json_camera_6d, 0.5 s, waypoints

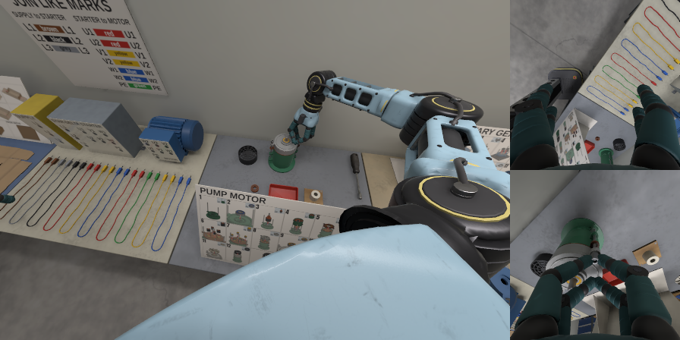R 171 -122 701, -16 67 72, 72 58 -38, 3, tips 18 -9 129, 19 10 131, -19 4 129, -19 -5 130. L -495 115 319, 0 54 84, -44 -76 49, 112, tips 19 66 131, 19 -66 131, -19 -66 131, -19 66 131. Base. Head -26 57. Camera 685, 0 -54 -84
{"right": {"position": [0.171, -0.122, 0.701], "rotation": [0.672, -0.461, 0.579, 0.723, 0.578, -0.379], "gripper": 0.003, "thumb": [0.018, -0.009, 0.129], "index": [0.019, 0.010, 0.131], "middle": [-0.019, 0.004, 0.129], "ring": [-0.019, -0.005, 0.130]}, "left": {"position": [-0.495, 0.115, 0.319], "rotation": [-0.900, 0.366, -0.236, -0.435, -0.757, 0.488], "gripper": 0.112, "thumb": [0.019, 0.066, 0.131], "index": [0.019, -0.066, 0.131], "middle": [-0.019, -0.066, 0.131], "ring": [-0.019, 0.066, 0.131]}, "base": [0.000, 0.000, 0.000], "head": [-0.450, 1.000]}

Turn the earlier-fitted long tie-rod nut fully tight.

{"right": {"position": [0.169, -0.123, 0.704], "rotation": [0.762, -0.373, 0.530, 0.619, 0.660, -0.425], "gripper": 0.000, "thumb": [0.019, 0.021, 0.109], "index": [0.019, -0.036, 0.090], "middle": [-0.019, -0.035, 0.091], "ring": [-0.019, 0.035, 0.091]}, "left": {"position": [-0.495, 0.115, 0.319], "rotation": [-0.900, 0.366, -0.236, -0.435, -0.757, 0.487], "gripper": 0.112, "thumb": [0.019, 0.066, 0.131], "index": [0.019, -0.066, 0.131], "middle": [-0.019, -0.066, 0.131], "ring": [-0.019, 0.066, 0.131]}, "base": [0.000, 0.000, 0.000], "head": [-0.447, 1.000]}
